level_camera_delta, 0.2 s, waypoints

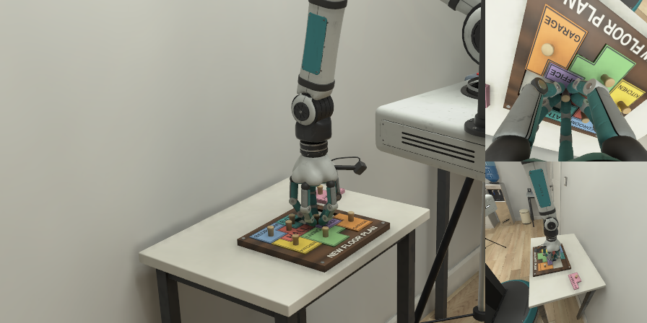R 118 717 1640, 0 100 0, -92 0 -40, 18, tips 0 -17 146, 16 -5 146, 10 14 146, -10 14 146, -16 -5 146. Base. Camera 752, -2 33 94, 100 6 0

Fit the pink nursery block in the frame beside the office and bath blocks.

R500478504500499500503t500498500i502500501m501502500r499502501l498500501
